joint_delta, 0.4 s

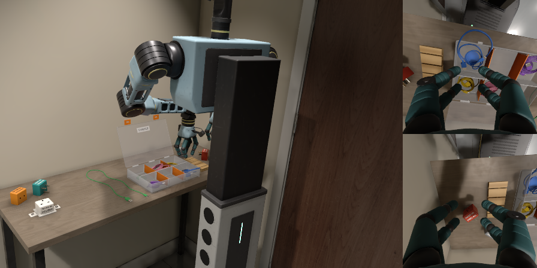R joints -7 -1 11 115 0 -108 -106, 360 -291 896, 0 0 -100, -10 99 0, 40, tips 19 -28 131, 19 28 131, -19 28 131, -19 -28 131. L joints 48 0 -91 83 48 -84 13, 320 -87 869, 0 1 -100, -30 95 1, 29, tips 19 22 131, 19 -23 131, -19 -23 131, -19 23 131. Torso joints 836. Base. Camera -864 750 1465, 75 -58 -33, -59 -80 8

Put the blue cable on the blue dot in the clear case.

R500500500501500498500501t500500500i500500500m500500500r500500500 L441505524541438462791491t500495499i500507498m500508498r500492498 T499 B500500500
